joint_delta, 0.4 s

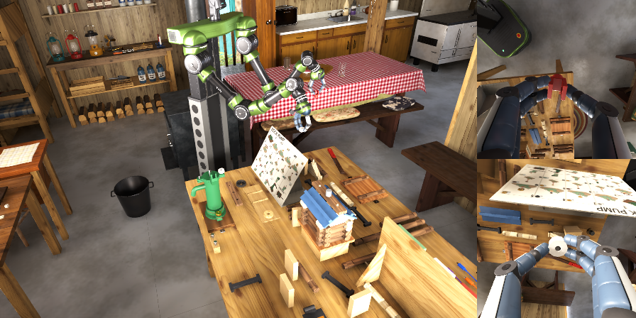R joints -15 41 87 -21 -92 -155, 697 -92 358, 0 0 -100, -95 30 0, 20, tips 0 -18 144, 12 20 146, -12 18 146. L joints 14 23 124 -23 -110 -161, 521 371 371, 0 1 -100, 67 74 1, 18, tips 0 18 144, 12 -17 145, -12 -17 145. Torso joints 719. Base. Camera 1502 -1483 1190, -57 62 -54, 76 65 -7

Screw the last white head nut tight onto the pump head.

R500497508500496498485t500507498i500492497m500495498 L500499506500497499485t500477490i500520491m500522490 B494503488
